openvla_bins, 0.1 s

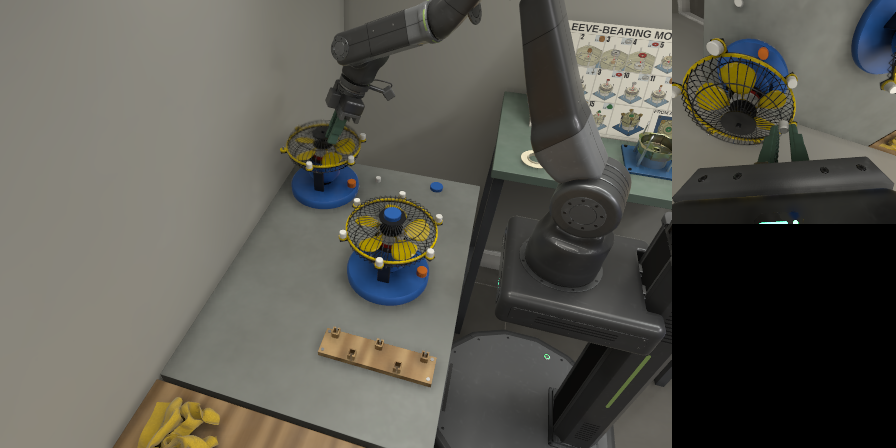R -10 -212 1149, -36 73 58, 21 67 -71, 14. Base. Camera 862, -2 -72 -69

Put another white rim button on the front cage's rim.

111 124 133 128 131 131 0 128 128 128
